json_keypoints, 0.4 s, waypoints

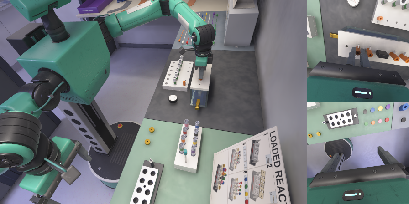R 382 -480 321, 0 0 -100, 0 -100 0, 110. L 633 135 174, 0 0 -100, 0 100 0, 14. Base. Camera 680 -546 748, -30 61 -74, 95 28 -15
{"right": {"points": [381.8, -479.9, 440.9, 381.5, -414.7, 321.0, 381.5, -544.7, 320.8]}, "left": {"points": [633.2, 135.8, 294.3, 633.2, 152.2, 174.3, 633.2, 118.5, 174.4]}, "base": [0.0, 0.0, 0.000]}

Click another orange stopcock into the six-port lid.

{"right": {"points": [381.5, -480.1, 440.8, 381.3, -414.7, 320.9, 381.3, -544.7, 320.6]}, "left": {"points": [633.1, 135.4, 295.4, 632.9, 159.3, 175.3, 632.9, 110.6, 175.5]}, "base": [0.0, -0.1, 0.000]}
